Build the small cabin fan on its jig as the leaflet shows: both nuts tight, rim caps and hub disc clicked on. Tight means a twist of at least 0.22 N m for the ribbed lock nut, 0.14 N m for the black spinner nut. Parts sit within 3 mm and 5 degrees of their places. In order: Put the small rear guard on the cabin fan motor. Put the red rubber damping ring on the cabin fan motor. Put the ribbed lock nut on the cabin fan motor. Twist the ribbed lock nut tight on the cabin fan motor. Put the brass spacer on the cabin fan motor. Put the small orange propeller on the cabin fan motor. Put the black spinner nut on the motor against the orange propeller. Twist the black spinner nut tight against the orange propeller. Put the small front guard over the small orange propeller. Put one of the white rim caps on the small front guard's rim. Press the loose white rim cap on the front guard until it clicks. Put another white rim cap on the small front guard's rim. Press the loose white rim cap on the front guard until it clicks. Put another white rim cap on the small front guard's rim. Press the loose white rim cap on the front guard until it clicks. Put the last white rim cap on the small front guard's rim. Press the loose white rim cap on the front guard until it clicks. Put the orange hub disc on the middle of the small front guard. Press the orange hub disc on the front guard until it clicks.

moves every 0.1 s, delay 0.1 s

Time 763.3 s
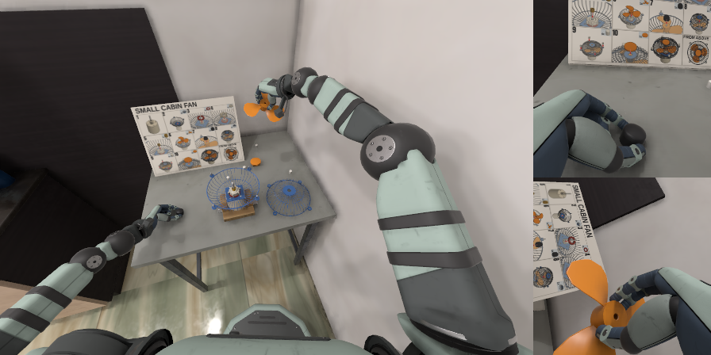C549 R499573403485586548428457554028t514518604i521557606m505559606r491536547e549544301 L415649339571558539549499413012t513478604i513443605m506462553r492464547e379603231

L500500498t500492498i501507499
L499501498t500493498i501506499
Lt500494499i501505499m500500501
L500501498t500495499r500500501
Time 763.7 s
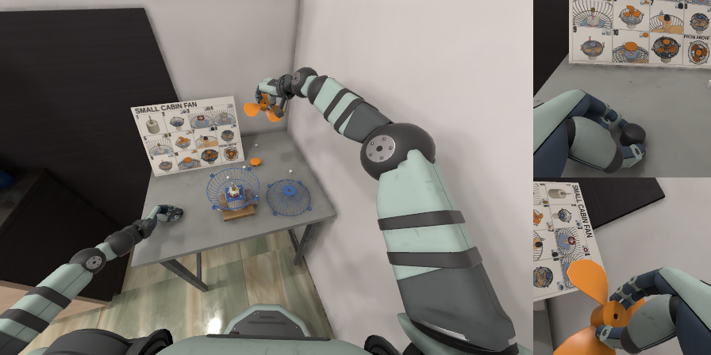C549 R499573403485586548428457554028t514518604i521557606m505559606r491536547e549543301 L414650339571558539549499413012t513477604i513442605m506462553r492464547e379603231

L500500498i501504499m500501502
Lt500495499r500500502
Rt501512498i498493498m500493498 Lt500496499m500500502
Lr500501501
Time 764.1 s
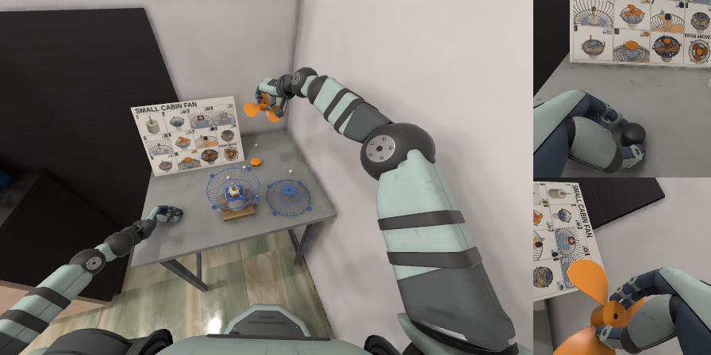C549 R499573403485586548428457554028t514518604i521557606m505559606r491536547e549544301 L414650338571558539549499413012t513478604i513442605m506463555r492464548e379603230

Lt500497500i500503500m500500501
Lt500499500i500501500m500501500r500500499
L500497499t500501500i500499500m500500499
L499490498m500500499
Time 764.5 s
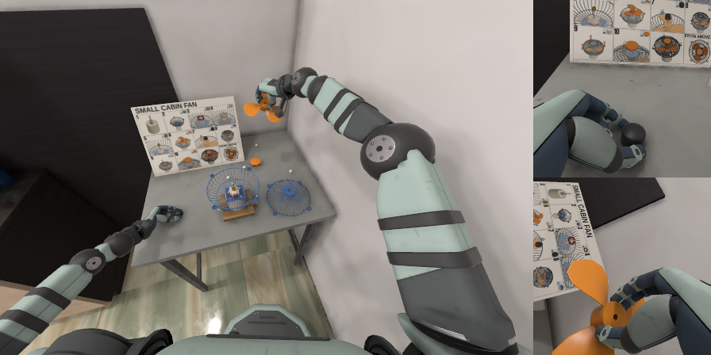C549 R499573403485586548428457554028t514517605i520557605m505558606r491536547e549544301 L414650338571558539549499413013t513478605i513442605m506463556r492465549e379603230

L498483497t500501500i500499500
L497478496t500501500i500499500
L497478496t500503500i500497500
L499485498t500508500i500493500m500501502r500501503
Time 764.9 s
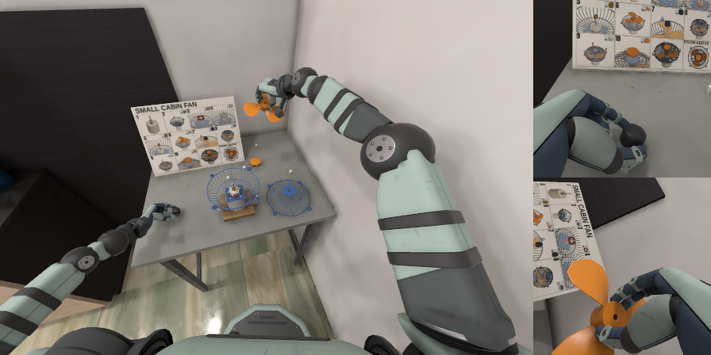C549 R499573403485586548428457554028t514517605i520557605m505558606r491536547e549543301 L413644338571559539549499413015t513480605i513441605m506463555r492465548e377598229

L500494499t500509500i500492500m500500505r500501504
Li500495500m500500505r500501505
Lm500500505r500501504
hold
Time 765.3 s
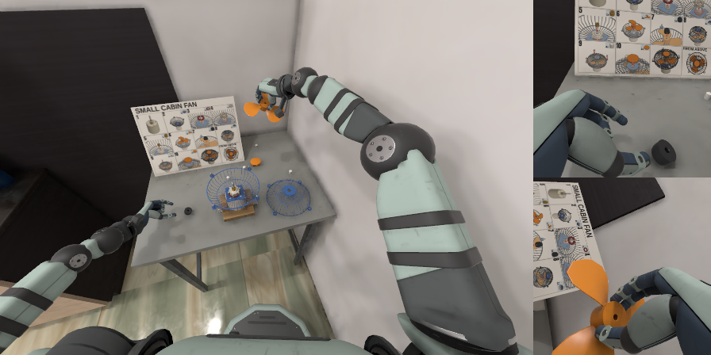C549 R499573403485586548428457554028t514517605i520557605m505558606r491536547e549544301 L412641337571559539549499413027t513488605i513433605m506463559r492466552e377597229

Lr500500502
hold
hold
hold
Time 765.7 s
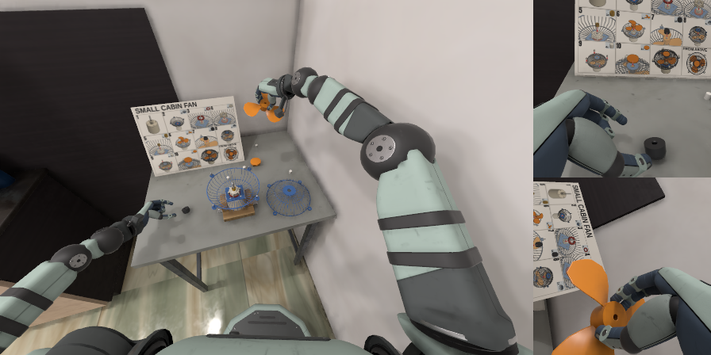C549 R499573403485586548428457554028t514517605i520557605m505558606r491536547e549544301 L412641337571559539549499413028t513489604i513433605m506464562r492466555e377597229

hold
hold
hold
Rt500513497
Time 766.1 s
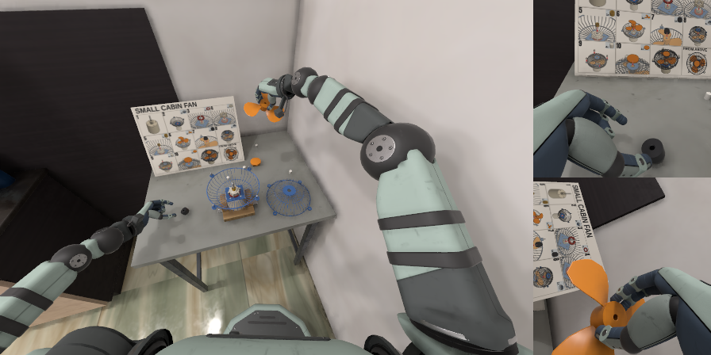C549 R499573403485586548428457554028t514517605i520557605m505558606r491536547e549544301 L412641337571558539549499413028t513489604i513433605m506464562r492466555e377597229

hold
hold
hold
L504496500498504510500t500498500i500501500
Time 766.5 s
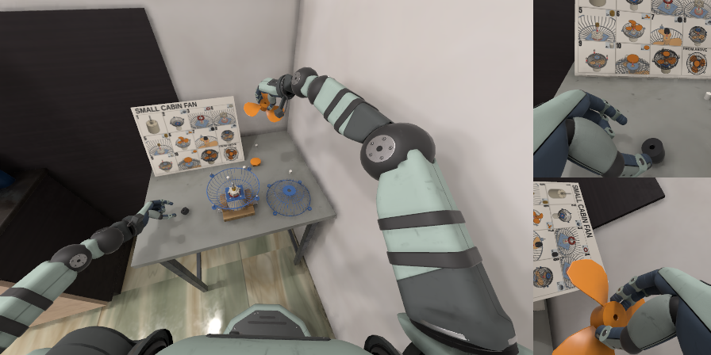C549 R499573403485586548428457554028t514517604i520557605m505558606r491536547e549544301 L412641337571558539549499413028t513489604i513433605m506464562r492466555e377597229

L507493501496509521500t500495500i500504500
L509491502495511526500t500498500i500501500
L510492502495510526500t500496500i500503500
L510492502495510526500t500501500i500499500
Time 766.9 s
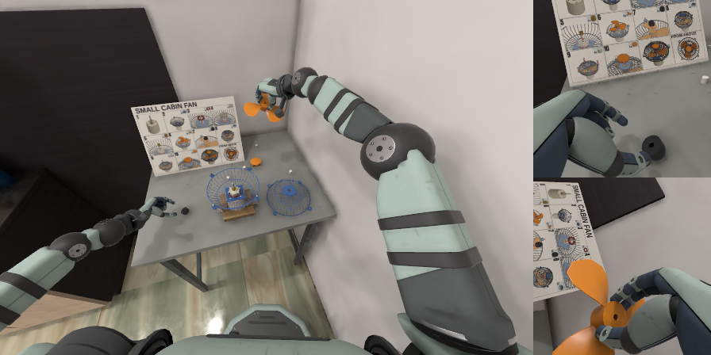C549 R499573403485586548428457554028t514517604i520557605m505558606r491536547e549544301 L414640338558576530539506408024t513486605i513435605m506464562r492466555e374587235

L510493501495510525500
L511493502495510525500e510438545
L512495502495510526500e519442551
L512497502495511526500e525450549
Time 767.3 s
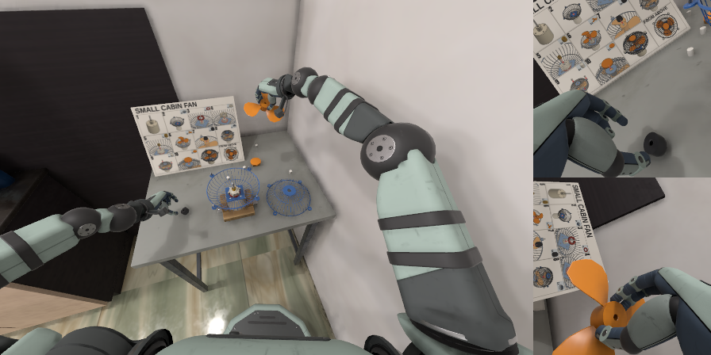C549 R499572403485586548428457554028t514517604i520557605m505558606r491536547e549543301 L417638339525596516520511403025t513487605i513435605m506464562r492466555e377560256

L512501502494511525500e530460548
L511502502495511525500
L510504501495510525500
L509505501495510525500
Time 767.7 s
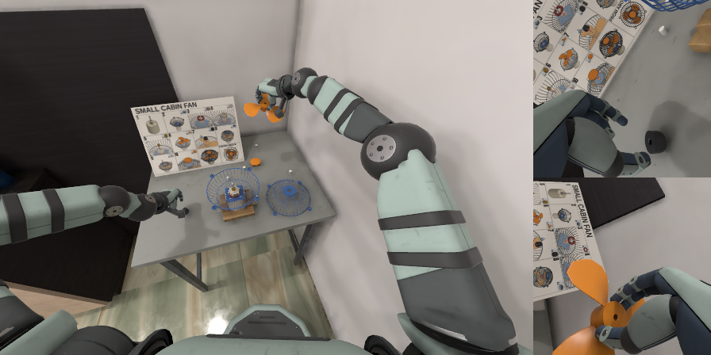C549 R499573403485586548428457554028t514517604i520557605m505558606r491536547e549543300 L420639339494600507504508400025t513487605i513434605m506464562r492466555e387549270

Rt499513497 L507505501495510524500
L505503500497506515500
L502500499499502506500
hold
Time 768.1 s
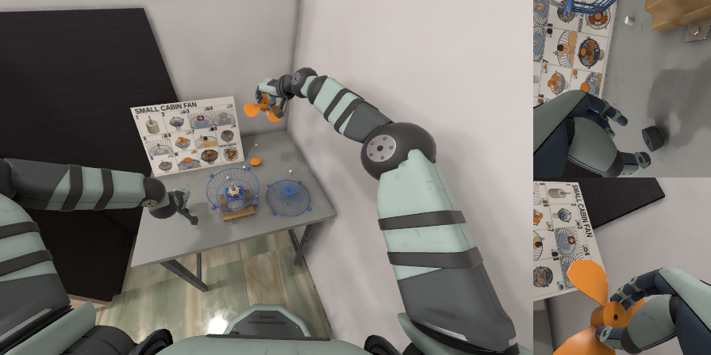C549 R498573403485586548428457554028t513517604i520556605m505558606r491536547e548543300 L421641340464593504490500401025t513487605i513434605m506464562r492466555e402542285

hold
L500505499
L500511499500501500500
L500513499
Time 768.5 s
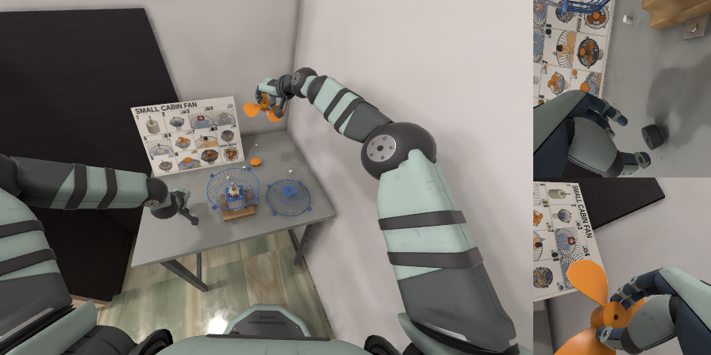C549 R498573403485586548428457554028t513517604i520556605m505558606r491536547e549543300 L421643340463593504490500401025t513487605i513434605m506464562r492466555e403543287

L500512498
L500511498
L500509499
L501505499
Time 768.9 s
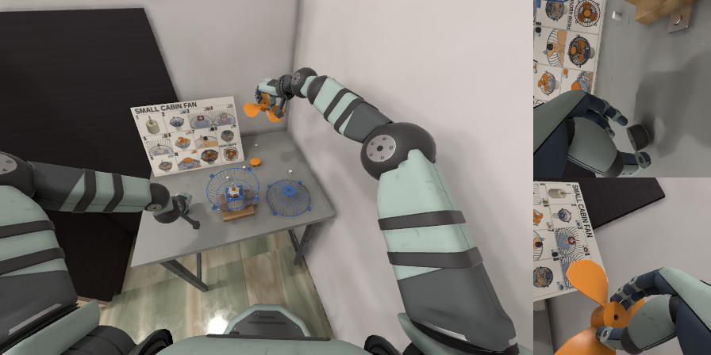C549 R498573403485586548428457554028t513517604i520556605m505558606r491536547e549543300 L421647340463593504489500401025t513487605i513434605m506464562r492466555e403546288

hold
hold
Lt500498500i500501500
Rt501513497m500494497 Lt500495500i500505500
hold
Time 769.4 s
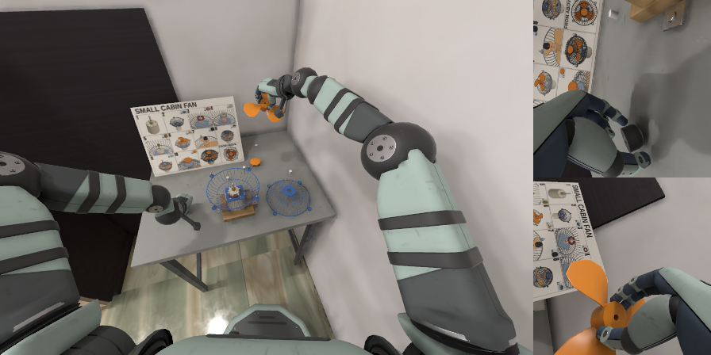C549 R498573403485586548428457554028t513517604i520556605m505558606r491536547e549543300 L421649340463593504489500401024t513486605i513435605m506464562r492466555e403547289

Lt500495500i500504500
Lt500496500i500504500
Lt500496500i500504500
Lt500496500i500504500
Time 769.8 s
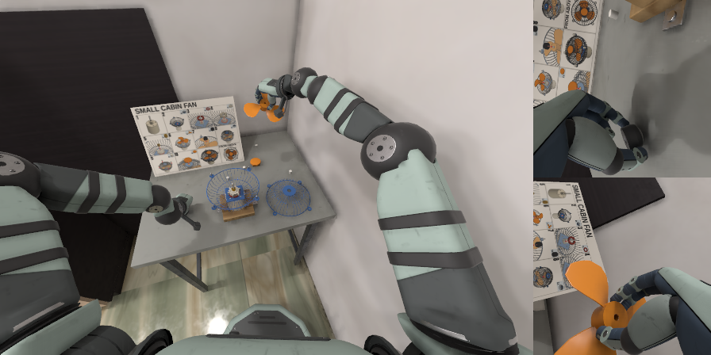C549 R498573403485586548428457554028t513517604i520556605m505559605r491536547e549543300 L421649340463593504489500401016t513481605i513441605m506464562r492466555e403547289

Lt500495500i500504500
Lt500498500i500502500
Lt500494498i500506498m500500499r500500499
Lt500490497i501510497m500500497r500500497
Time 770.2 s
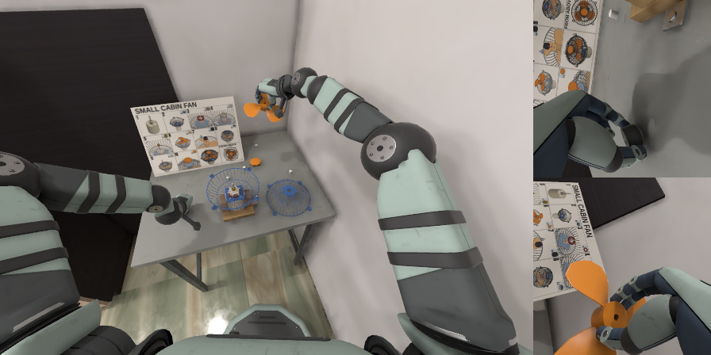C549 R498573403485586548428457554028t513517604i520556605m505559605r491536547e549543300 L421649340463593504489500401013t513479605i513442605m506464562r492466555e403547289

Lt500489497i501511497
Lt501489497i502511497m500500497
Lm500500497r500500498
Lr500500498
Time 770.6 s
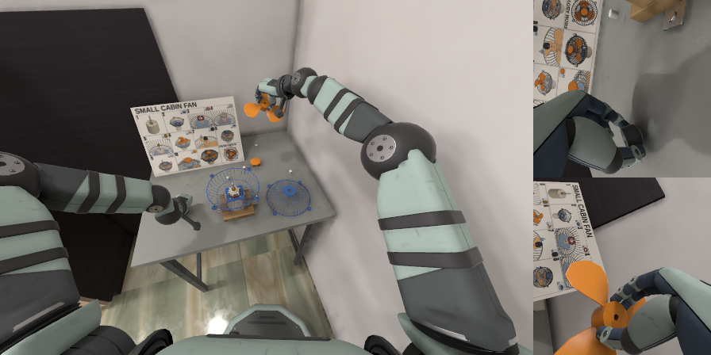C549 R498573403485586548428457554028t513517604i520556605m505559605r491536547e549543300 L421649340463593504489500401011t513478604i513443605m506464558r492466552e403547289

Lm500500497r500500498
Rt502513498
L500498499500500499500m500500497r500500498
L499493499500500496500
L497488499499500491500
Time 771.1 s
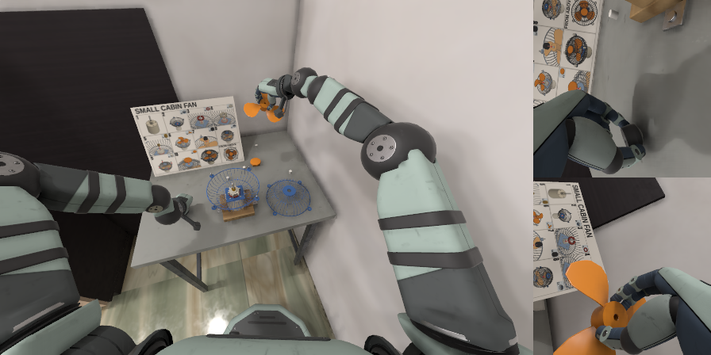C549 R498573403485586548428457554028t514517604i520556605m505558605r491536547e549543300 L421649340464593504489500401011t513478604i513443605m506464555r492466550e403547288

L494488499498499483500m500499499r500499498e465505466
L491490499497499476500
L489493499497500472500
L489495500498500472500
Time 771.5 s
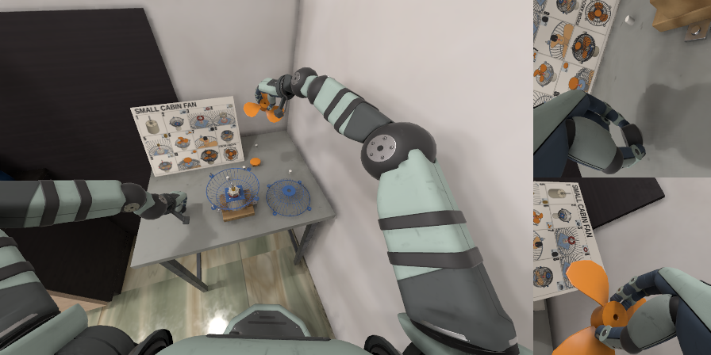C549 R498573403485586548428457554028t514517605i520556605m505558605r491536547e548543300 L419645340486599501490500401012t513478604i513443605m506463553r492465548e389549275

L490499500497499472500r500499499
L490502500497499472500
L490506499497500471500
L491507499497500471500
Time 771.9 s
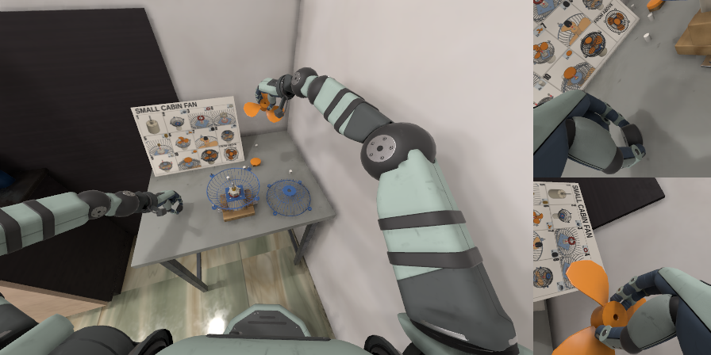C549 R499573403485586548428457554028t514517605i520556605m505558605r491536547e549543300 L416644340527596497490500401012t513478604i513443605m506463553r492464547e379559262

L492508499497500472500
L494508499497500474500
L497505498498500484500
L500500498500500494500
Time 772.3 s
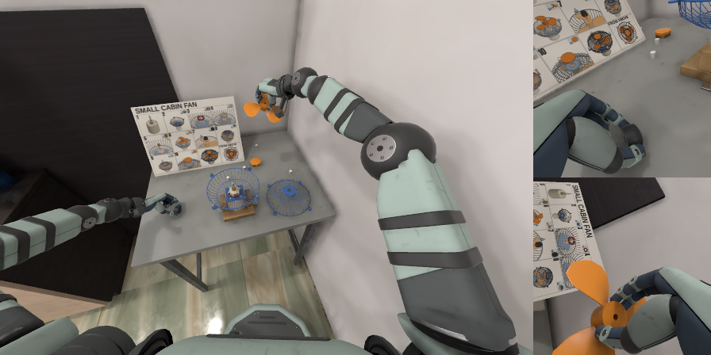C549 R499573403485586548428457554028t514517605i520556605m505558605r491536547e549543300 L413647340563577493490500401012t513478604i513443605m506463553r492464546e378568262

Rt500513497
hold
hold
hold
